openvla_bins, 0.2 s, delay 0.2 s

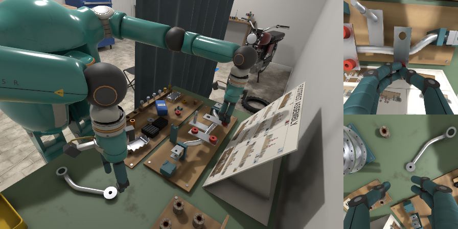R -129 143 436, -9 81 58, -51 -54 67, 43, tips 0 -31 146, 12 29 146, -12 29 147. L 209 16 715, -8 82 57, 55 -44 71, 0, tips 0 6 143, 12 -6 144, -12 -6 144. Base. Camera 1346, 9 -81 -57

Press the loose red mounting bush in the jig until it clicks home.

128 128 128 128 128 128 87 128 128 128 128 128 128 128 128 128 129 117 119 128 127 126 68 128 137 128 128 119 128 128 119 128 128 128 128
